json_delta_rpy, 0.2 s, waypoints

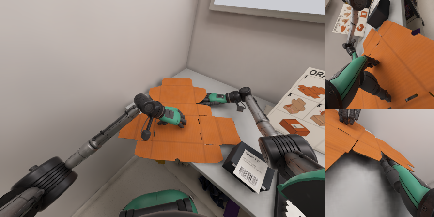R 571 -373 760, 14 27 -95, 47 83 30, 29, tips 55 104 75, 27 143 97, 4 154 102, -17 144 98, -39 121 88. L 437 -110 826, 33 -8 -94, 25 97 1, 96, tips 15 12 123, 21 -106 124, 4 -106 126, -13 -107 122, -28 -104 102. Base. Head -9 40. Camera 145 -14 1278, 66 -12 -74, -15 -99 2

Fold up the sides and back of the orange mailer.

{"right": {"position": {"x": 0.0, "y": 0.1, "z": 0.8}, "rotation": {"roll": 0.1, "pitch": 0.0, "yaw": 0.0}, "grip": 0.29, "thumb": {"thumb_x": 0.1, "thumb_y": 0.0, "thumb_z": 0.8}, "index": {"index_x": -0.5, "index_y": -1.0, "index_z": 1.0}, "middle": {"middle_x": 0.6, "middle_y": -0.6, "middle_z": 0.4}, "ring": {"ring_x": 0.0, "ring_y": 0.1, "ring_z": -0.1}, "little": {"little_x": -0.6, "little_y": 2.2, "little_z": -3.0}}, "left": {"position": {"x": -0.7, "y": 0.2, "z": -15.1}, "rotation": {"roll": -0.1, "pitch": -0.1, "yaw": 0.1}, "thumb": {"thumb_x": 0.0, "thumb_y": -0.1, "thumb_z": 0.0}, "index": {"index_x": 0.1, "index_y": -0.8, "index_z": 0.2}, "middle": {"middle_x": -0.5, "middle_y": 0.7, "middle_z": 0.2}}, "head": {"pan": 0.8, "tilt": -1.0}}
